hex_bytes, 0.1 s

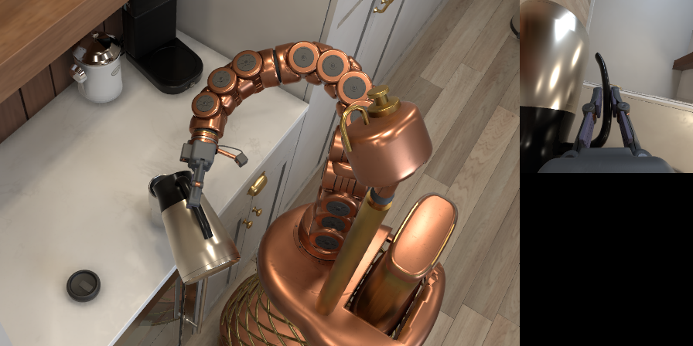R 6 1256 778, -11 24 -96, 12 -96 -26, 15. Camera 1566, 10 82 56, 99 -12 0

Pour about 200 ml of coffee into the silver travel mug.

7E27FE7CD7A2800828FE8
